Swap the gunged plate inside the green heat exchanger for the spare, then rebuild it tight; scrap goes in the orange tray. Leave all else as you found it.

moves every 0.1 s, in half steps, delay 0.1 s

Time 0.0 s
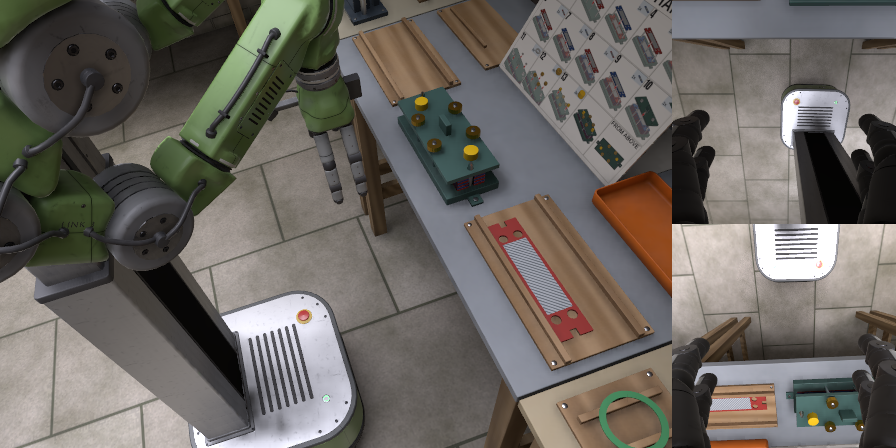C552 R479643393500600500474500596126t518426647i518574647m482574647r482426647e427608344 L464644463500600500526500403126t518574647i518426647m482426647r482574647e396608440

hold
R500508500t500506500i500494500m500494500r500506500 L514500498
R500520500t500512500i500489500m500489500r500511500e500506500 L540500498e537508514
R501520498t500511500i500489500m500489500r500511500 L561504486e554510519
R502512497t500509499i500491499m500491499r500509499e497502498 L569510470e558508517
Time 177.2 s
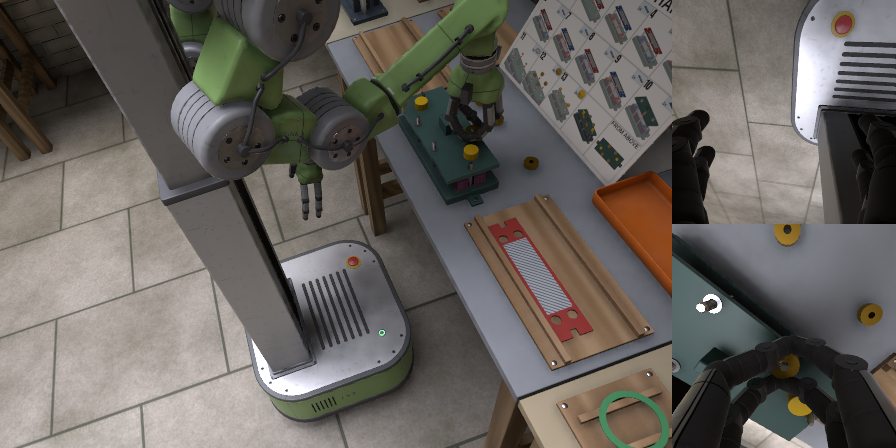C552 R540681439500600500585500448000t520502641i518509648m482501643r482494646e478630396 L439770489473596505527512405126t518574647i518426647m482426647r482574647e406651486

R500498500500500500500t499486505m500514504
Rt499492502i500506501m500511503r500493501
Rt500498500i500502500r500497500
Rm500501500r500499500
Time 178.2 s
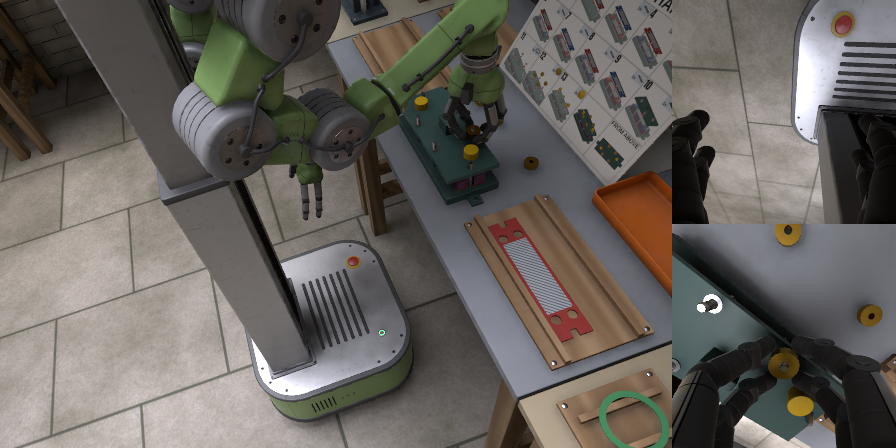C552 R540680439500600500584500445013t519486647i518515646m482514647r482485647e478631396 L439770489473596505527512405126t518574647i518426647m482426647r482574647e406651486

R499490502500618500500
R499498502500622500500
R500500500500622500500
R500500500500622500500
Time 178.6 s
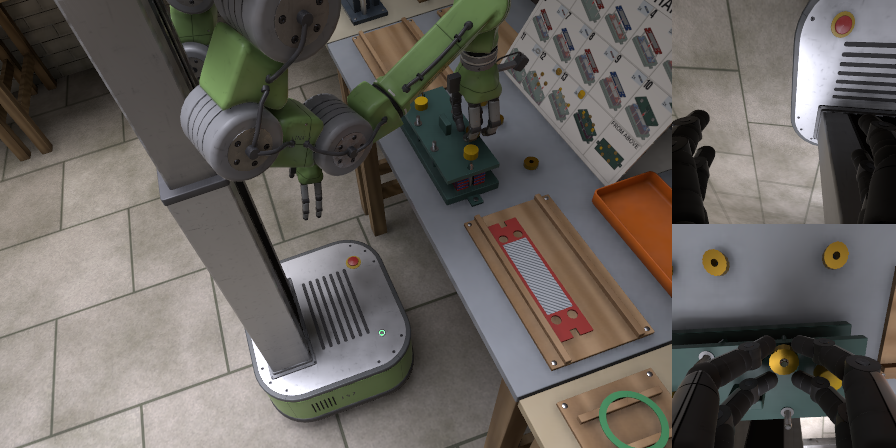C552 R540679439500600500504500400013t519486647i518515646m482514647r482486647e479635397 L439770489473596505527512405126t518574647i518426647m482426647r482574647e406651486

R498500499500620500500
R498500499500620500500e500510500
R500498500500618500500
R500498500498620499500e502500501
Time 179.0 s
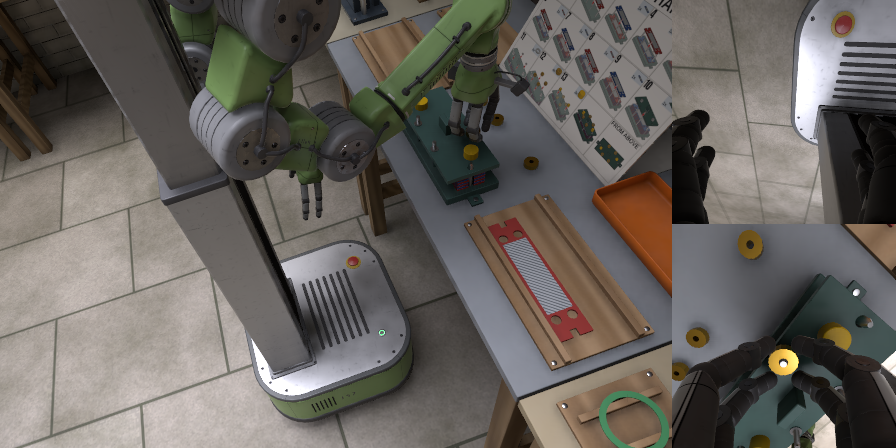C552 R540679439500600500426500432013t519486647i518515646m482514647r482486647e479638397 L439770489473596505527512405126t518574647i518426647m482426647r482574647e406651486

R500500500498620499500e500500500
R500500500500620500500e500498500
R497502500502620501500e500502500
R500500500500620500500m500501500e500502500
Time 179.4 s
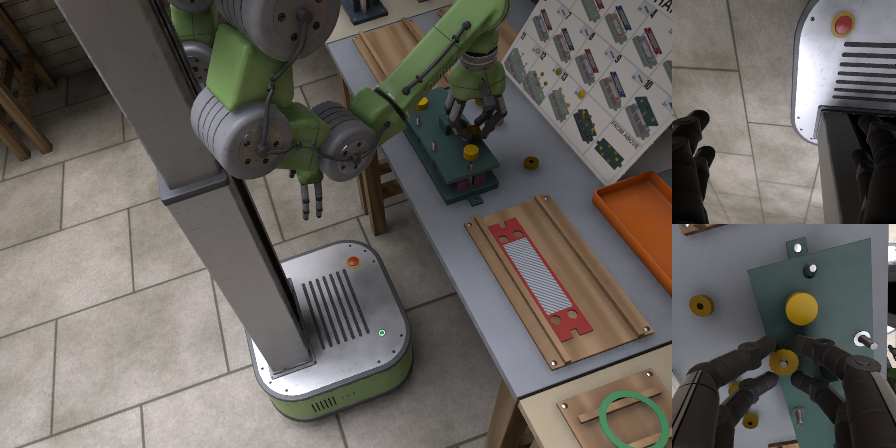C552 R540679439500600500400500502013t519486647i518515646m482514647r482486647e480638397 L439770489473596505527512405126t518574647i518426647m482426647r482574647e407651486

R500500500500620500500e500500500
R500498500500622500500e500498500
R498500499500620500500e500500500
R498500499500620500500i500502501e500502500
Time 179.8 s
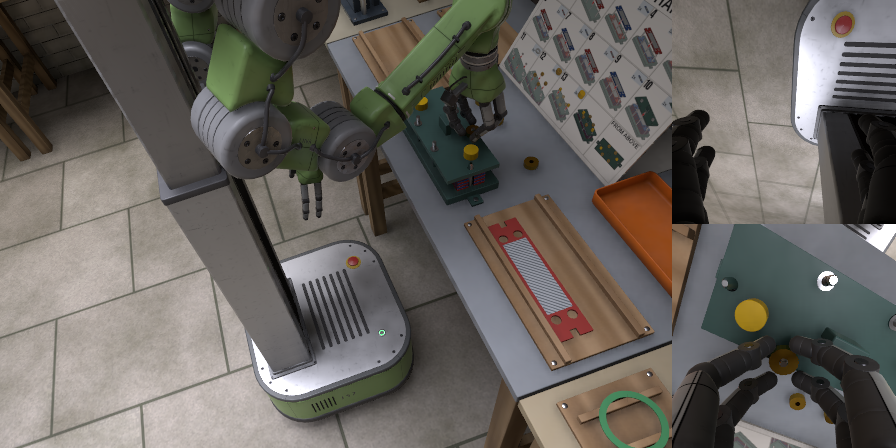C552 R540679439500600500437500578011t519486647i518512646m482514647r482486647e480638397 L439770489473596505527512405126t518574647i518426647m482426647r482574647e406651486

R500500500500620500500e500502500
R500498500500622500500e500498500
R500500500500622500500e500498500
R500500500500620500500e500500500
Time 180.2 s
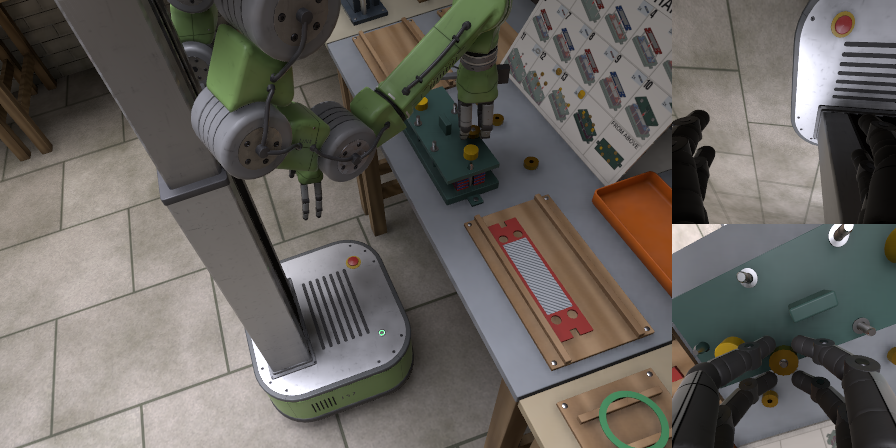C552 R540679439500600500519500598013t519486647i518515647m482515647r482486647e480638397 L439770489473596505527512405126t518574647i518426647m482426647r482574647e406651486

R500502500500620500500e500504500
R498506499500620500500t500503500i500497500m500497500r500503500e497504498
R498508499500620500500t500505500i500495500m500495500r500505500
R500508497498612499500t500505500i500495500m500495500r500505500
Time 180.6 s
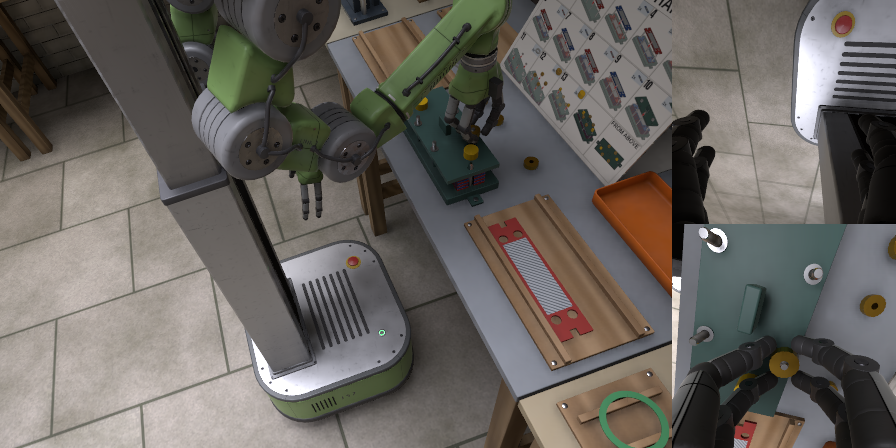C552 R540680439499600500587500549010t519487647i518514647m482513647r482487647e480639397 L439770489473596505527512405126t518574647i518426647m482426647r482574647e406651486

R500504500500572500500t500505500i500495500m500494500r500505500
R500502500500520500500t500505500i500495500m500500499r500505500
R498500499500456500500t500505500i500495500r500505500
R498500499500408500500t500507497i500490496m500488496r500510496
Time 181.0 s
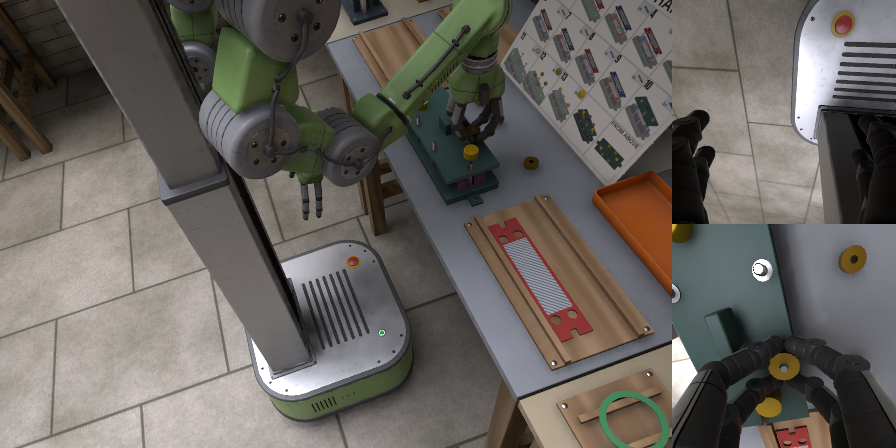C552 R540681439500600500598500521000t519494647i518508647m482510646r482492647e480641397 L439770489473596505527512405126t518574647i518426647m482426647r482574647e406651486

R500500500500384500500t500516491i500475486m500473487r500525486
R500498500500380500500t500526483i500462472m500461474r500537473e494472495 Le500502500
R500498500500380500500t499532476i500455461m500456463r500545461
R498498499502378501500t499530477i500455460m500458463r500544460
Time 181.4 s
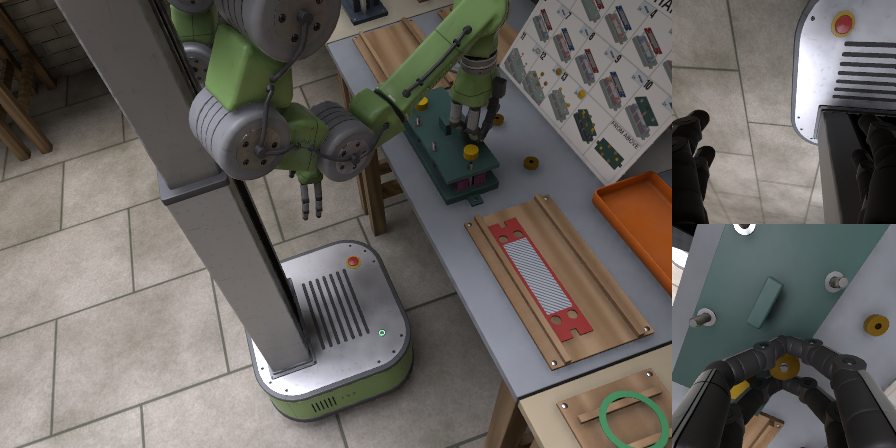C552 R540681439500600500558500581000t520499644i518505646m482502644r482496646e479638397 L439770489473596505527512405126t518574647i518426647m482426647r482574647e406651486

R498496499500378500500
R497496500500380500500
R497498500500380500500i500454459
R497498500500380500500
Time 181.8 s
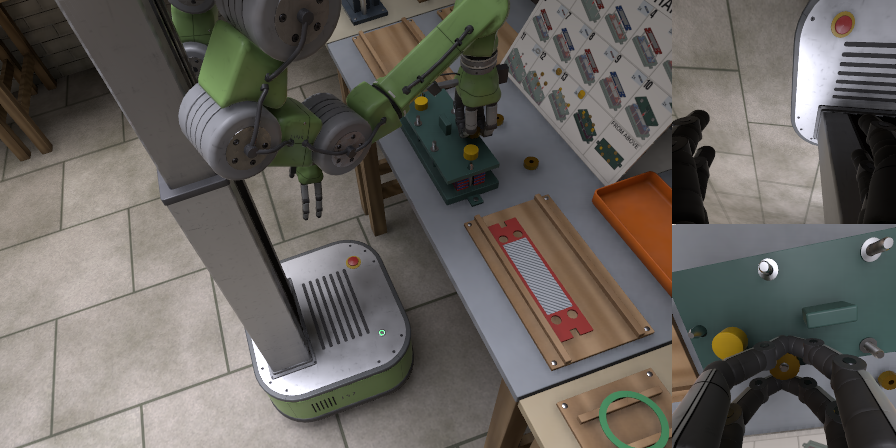C552 R540681439500600500475500597000t520500644i518506646m482501644r482496646e478633396 L439770489473596505527512405126t518574647i518426647m482426647r482574647e406651486

R498496499500380500500t498526479e498492499
R498498499500380500500t498526480i500453458
R498498499500380500500r500546459e500500500
R498498499500380500500e502504501 Le506496499
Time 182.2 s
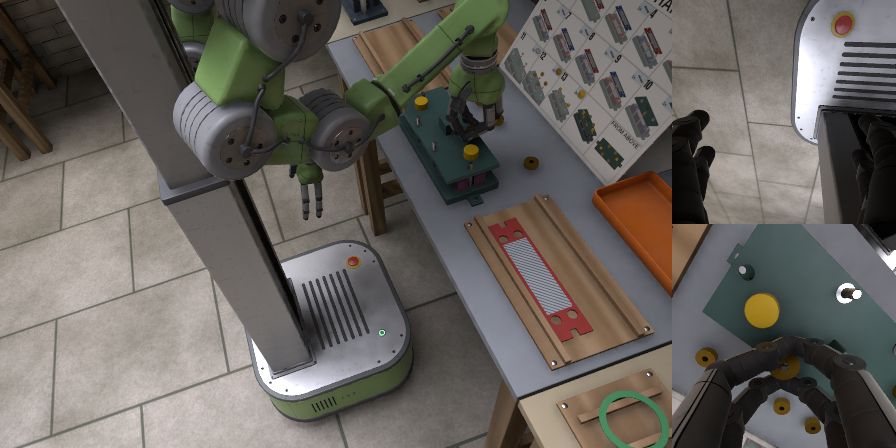C552 R540681439500600500410500543000t520503642i518507647m482501644r482494646e478631396 L439770490473596505527512405126t518574647i518426647m482426647r482574647e406651486

R498498499500380500500
R498498499500380500500i500452457r500547458e500498500
R498498499500380500500i500452456e502504501
R498498499500380500500r500547457
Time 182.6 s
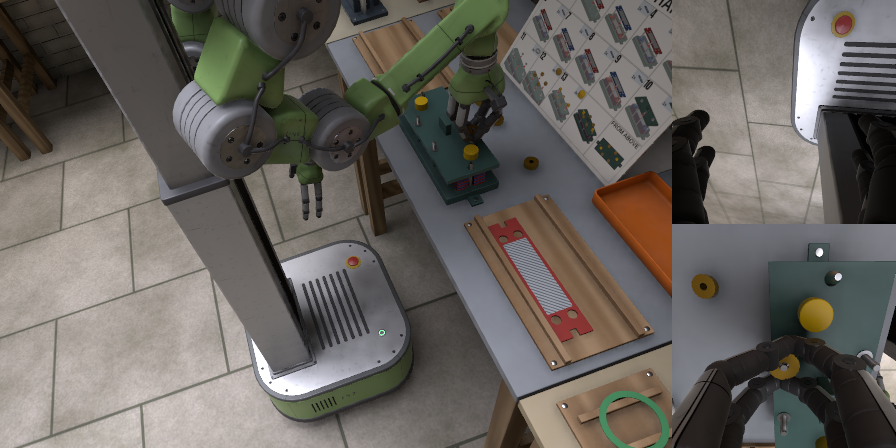C552 R540680439500600500409500459000t520503642i518508648m482501644r482493647e478631396 L439770489473596505527512405126t518574647i518426647m482426647r482574647e406651486

R498498499500380500500t498525481e500500500
R498500499500380500500e502506501 Le503498500
R498498499500380500500
R500498500500380500500e500498500
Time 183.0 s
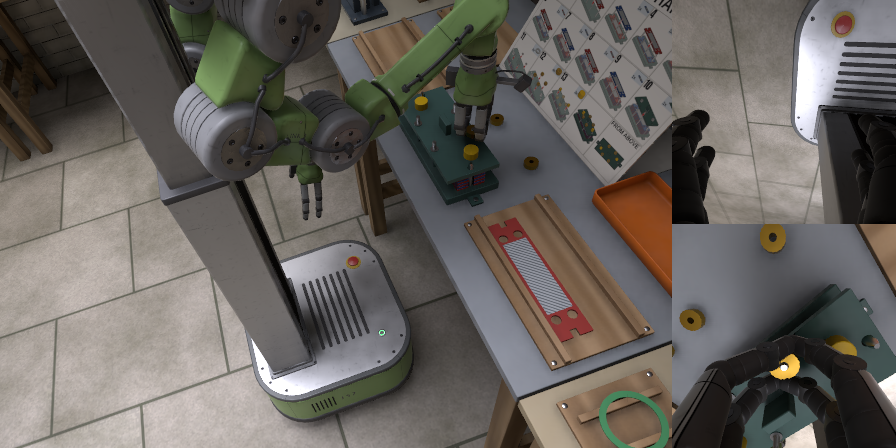C552 R540680439500600500473500404000t520503642i518508648m482501644r482493647e478632396 L439770489473596505527512405126t518574647i518426647m482426647r482574647e406651486

R500500500500380500500e502506501 Le501500498
R498498499500380500500
R500498500500380500500e500494500
R500500500500386500500i500451456m500459464r500547458
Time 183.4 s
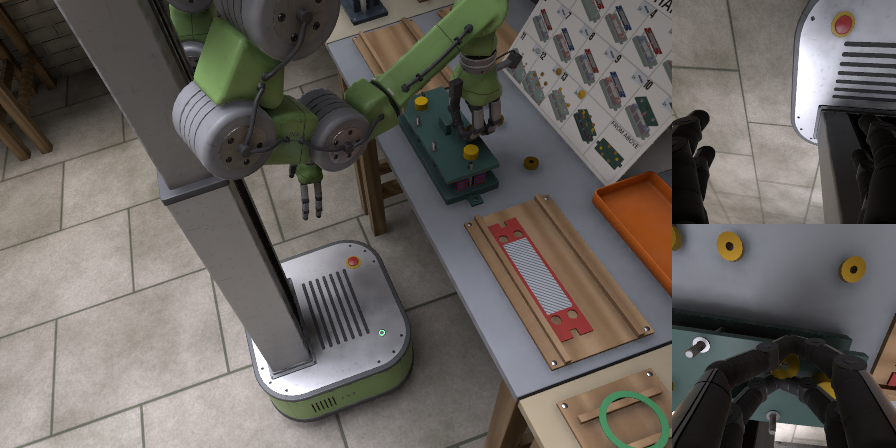C552 R540680439500600500564500423000t520503641i518508648m482501644r482493647e478631396 L439770489473596505527512405126t518574647i518426647m482426647r482574647e406651486

R500498500500426500500t499516489i500460470m500469477r500538471
Rt499498500i500484490m500492495r500514491
R500500500t499485505i500503498m500511503r500495499
R500500500500500500500t499484505i500506499m500514503r500492500
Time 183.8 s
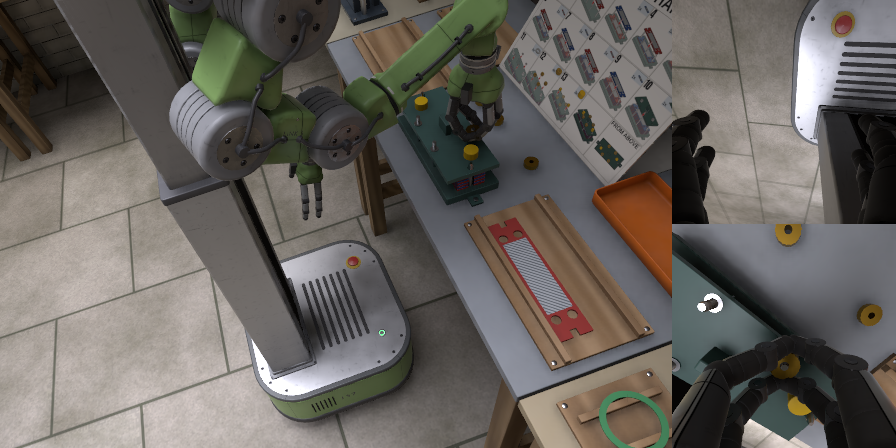C552 R540680439500600500585500448000t520500642i518509647m482501643r482493647e477630396 L439770489473596505527512405126t518574647i518426647m482426647r482574647e406651486

Rt499486504r500492501
Rt499492502i500506501m500510503r500493501
Rt499498500i500502500m500506501r500497500
Rm500501500r500499500
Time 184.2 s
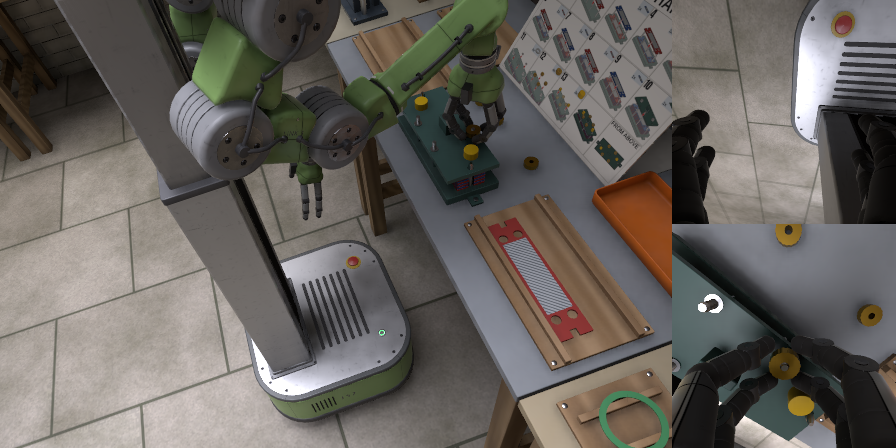C552 R540680439500600500585500448014t519485647i518515647m482515647r482485647e477630396 L439770489473596505527512405126t518574647i518426647m482426647r482574647e406651486

Rt500501500
hold
Rm500499500
hold
R500498500500508500500
R500492500500548500500
R498488499500592500500
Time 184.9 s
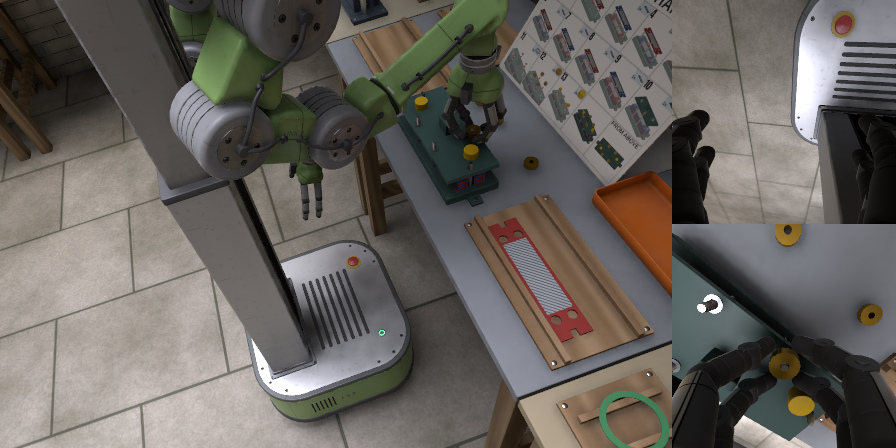C552 R540680439500600500584500446013t518485647i518515647m482515647r482485647e478630396 L439770489473596505527512405126t518574647i518426647m482426647r482574647e406651486

R498490499500616500500
R499496502500620500500
R499500502500620500500
R500500500500620500500
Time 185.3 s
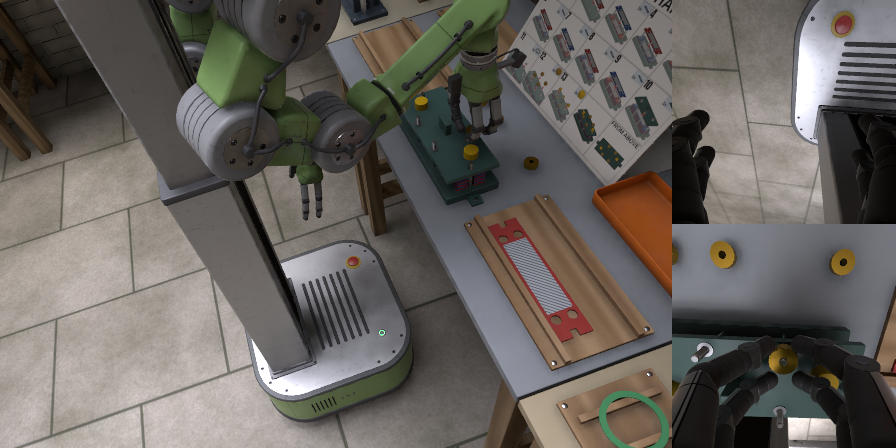C552 R540678439500600500526500403013t518485647i518515647m482515647r482486646e478633396 L439770489473596505527512405126t518574647i518426647m482426647r482574647e406651486

R501500498500620500500
R500500500500620500500
R498500499500620500500e502510501
R498498499500620500500e500500500
